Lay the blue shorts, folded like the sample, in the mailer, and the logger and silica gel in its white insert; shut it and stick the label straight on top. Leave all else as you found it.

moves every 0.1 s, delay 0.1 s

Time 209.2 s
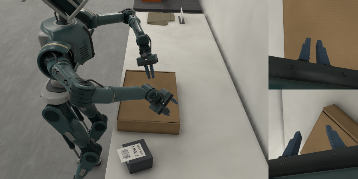C538 R547708481559573535443568455059e455643425 L527712549525589463409535523015e492656641

R489498480502511499496 L519495508501503494493
R490499482501510500500 L516496506502503494500
R492500485501509500500 L514498505502502495500
R495500491501506500500 L508499503501501497500
L502500501
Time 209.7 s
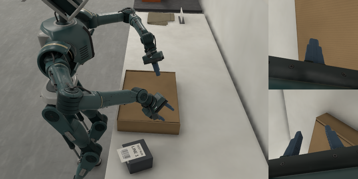C538 R542707470565572525435570469055e445646420 L537710552532587464415544529000e491655642

hold
hold
hold
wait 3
B495501500
B484505500
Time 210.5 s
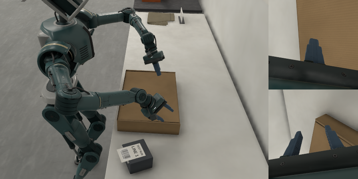C538 R541708470566572524435570470055e444646420 L538710553533587464416545530000e491655642

L498500500 B469509500
B458513500
B454514500
B458513500
B468510500
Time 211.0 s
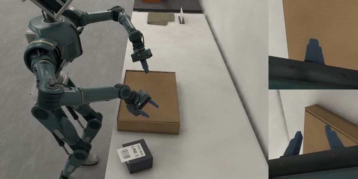C538 R522707477566572524435570470055e427646426 L518710560533587464416545530000e475655648

B484505500
hold
hold
hold
hold
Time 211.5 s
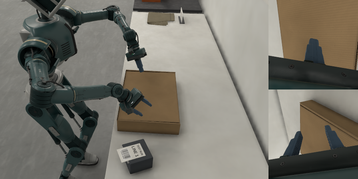C538 R516708479566572524435570470055e419646429 L513710562533587464415544530000e466655652

hold
hold
R497500493501504499500
R494500486501508499497
R491501481501509499500
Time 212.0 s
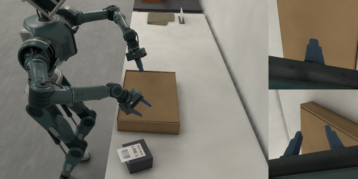C538 R515707477567571521434570474055e418646428 L513710562533587464416545530000e466655651

R489502477501509498500
R487502475502509498500
R485502473502509499500
R484502472501509499500
R485503472501509499500
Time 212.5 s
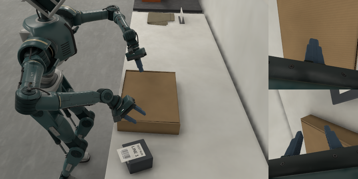C538 R508708464572569511432573487052e406650425 L513710562533587464416545530000e466655651

R485503474502509498497
R486503476501508498500
R486504479501504497500
R486504481501501495497
R485505481500499494500
